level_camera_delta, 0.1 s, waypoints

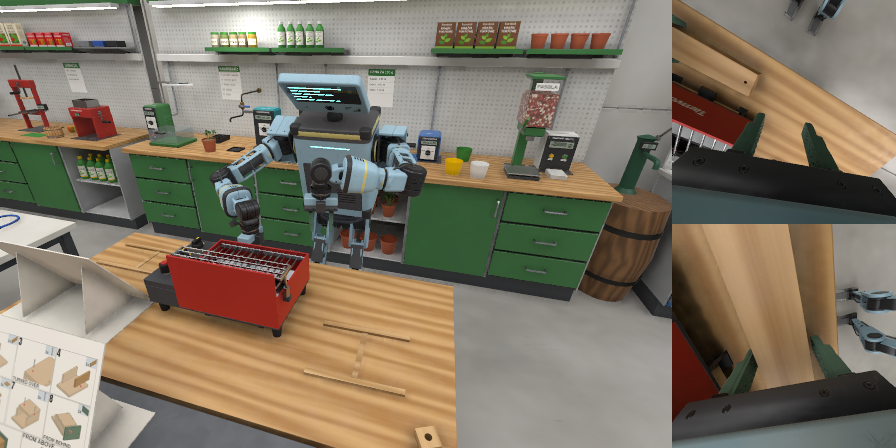R -317 728 1111, 0 100 -1, 28 1 96, 72. L -49 559 1051, -1 100 -1, 100 1 1, 52. Base. Camera 1615, 0 46 89, 100 0 0

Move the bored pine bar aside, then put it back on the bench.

R501458506500500500500 L499500499 B500500500
